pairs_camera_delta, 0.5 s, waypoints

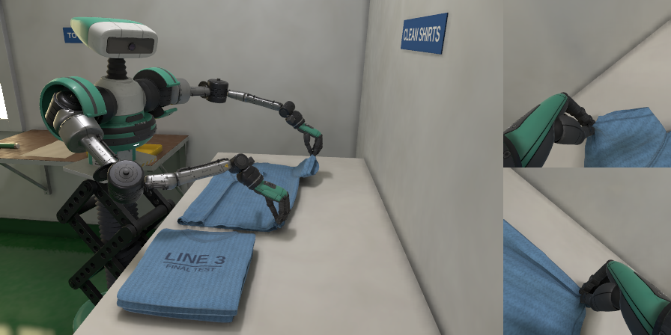R 88 159 1221, 14 94 30, 98 -8 -20, 0, tips 13 40 125, 22 51 126, 1 50 126, -13 47 122, -28 49 109. L 265 -59 1645, 8 95 31, -98 2 17, 0, tips 15 -41 125, 23 -51 126, 7 -50 126, -13 -47 121, -28 -49 109. Base. Camera 589, 0 -95 -32

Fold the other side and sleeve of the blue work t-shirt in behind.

R: position x=-1 y=-2 z=+0 rotation rx=-0.1 ry=+0.1 rz=-0.2 thumb thumb_x=+7 thumb_y=+38 thumb_z=-20 index index_x=-3 index_y=-22 index_z=-11 middle middle_x=+3 middle_y=-11 middle_z=-6 ring ring_x=+0 ring_y=+1 ring_z=+0 little little_x=+0 little_y=+0 little_z=+0 | L: position x=-4 y=-4 z=+0 rotation rx=-0.2 ry=+0.0 rz=+0.1 thumb thumb_x=+4 thumb_y=-37 thumb_z=-20 index index_x=-4 index_y=+22 index_z=-10 middle middle_x=-2 middle_y=+10 middle_z=-6 ring ring_x=+0 ring_y=+0 ring_z=+0 little little_x=+0 little_y=+0 little_z=+0 | base forward=+0 left=+0 turn_left=+0.0
